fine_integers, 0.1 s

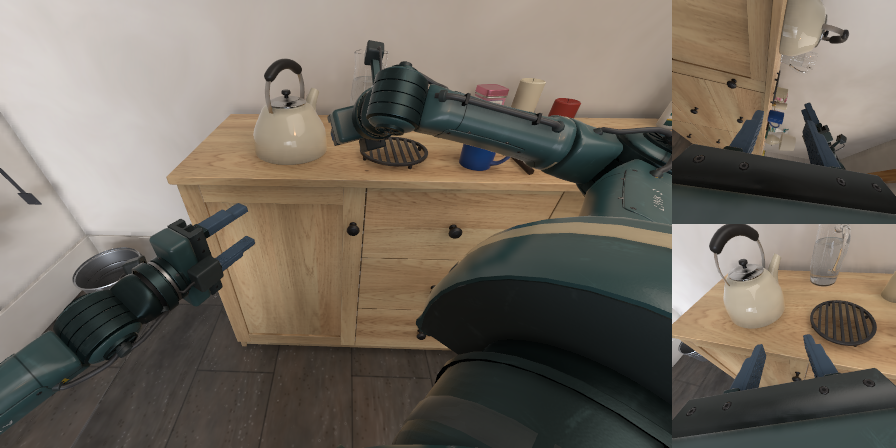R 463 -444 958, 76 -43 -48, -43 -90 13, 53. L 458 -194 865, 26 -97 -1, 1 -1 100, 56. Camera 93 -59 1153, 58 -54 -61, -68 -73 0
46253,-44427,95781,24077,-4458,13698,5330,45820,-19449,86509,15686,2067,1996,5559

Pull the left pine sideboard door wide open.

44810,-44578,93885,24480,-6746,12606,5329,45818,-19446,86513,15684,2066,1997,5559
